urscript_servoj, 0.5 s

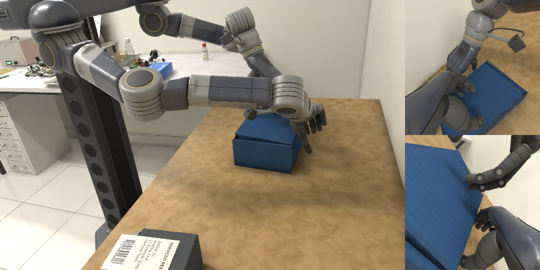R joints 9 76 -75 28 118 -66 -99, 669 -19 818, 27 20 -94, -15 98 16, 65, tips 15 6 124, 21 87 125, 4 87 125, -12 87 122, -28 89 109. L joints 22 72 -70 89 54 -81 53, 534 1 895, -16 -17 -97, -97 21 12, 55, tips 15 -16 124, 21 -80 125, 5 -90 128, -13 -86 123, -27 -81 109. Torso joints 487. Base. Camera 789 -776 1246, -45 77 -46, 89 45 -12
servoj([0.1638, 1.3187, -1.3156, 0.4861, 2.0553, -1.1493, -1.7304]) # right
rq_move(82) # right
set_thumb([0.015, 0.006, 0.124]) # right
set_index([0.021, 0.087, 0.125]) # right
set_middle([0.004, 0.087, 0.125]) # right
set_ring([-0.012, 0.087, 0.122]) # right
set_little([-0.028, 0.089, 0.109]) # right
servoj([0.3782, 1.2521, -1.2264, 1.5617, 0.9429, -1.4091, 0.9176]) # left
rq_move(110) # left
set_thumb([0.015, -0.016, 0.124]) # left
set_index([0.021, -0.080, 0.125]) # left
set_middle([0.005, -0.090, 0.128]) # left
set_ring([-0.013, -0.086, 0.123]) # left
set_little([-0.027, -0.081, 0.109]) # left
set_torso([0.487])
set_base([0.000, 0.000, 0.0000])

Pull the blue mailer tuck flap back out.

servoj([0.1650, 1.3167, -1.3163, 0.4888, 2.0546, -1.1469, -1.7306]) # right
rq_move(83) # right
set_thumb([0.015, 0.007, 0.124]) # right
servoj([0.3608, 1.3275, -1.1670, 1.5544, 0.9185, -1.4141, 0.8965]) # left
rq_move(128) # left
set_index([0.021, -0.079, 0.125]) # left
set_middle([0.004, -0.079, 0.126]) # left
set_ring([-0.013, -0.080, 0.122]) # left
set_base([0.000, 0.000, 0.0010])
